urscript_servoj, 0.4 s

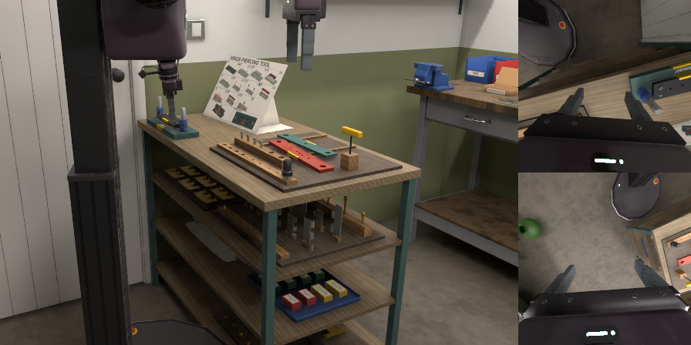R joints 9 126 0 128 -74 34 130, 339 -371 1236, 0 0 -100, 0 100 0, 110. L joints 42 125 -113 126 -18 -10 79, 94 491 950, 7 6 -100, -2 100 6, 76. Torso joints 884. Base. Camera 95 -1373 1361, 16 93 -33, 99 -16 1
servoj([0.1587, 2.1940, 0.0049, 2.2292, -1.2980, 0.5894, 2.2625]) # right
rq_move(0) # right
servoj([0.7359, 2.1803, -1.9655, 2.1935, -0.3196, -0.1806, 1.3867]) # left
rq_move(78) # left
set_torso([0.884])
set_base([0.000, 0.000, 0.0000])

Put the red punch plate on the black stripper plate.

servoj([0.1597, 2.1921, 0.0025, 2.2305, -1.2975, 0.5872, 2.2627]) # right
servoj([0.8115, 1.8925, -1.7336, 2.2293, -0.6459, -0.3621, 1.4434]) # left
set_torso([0.885])
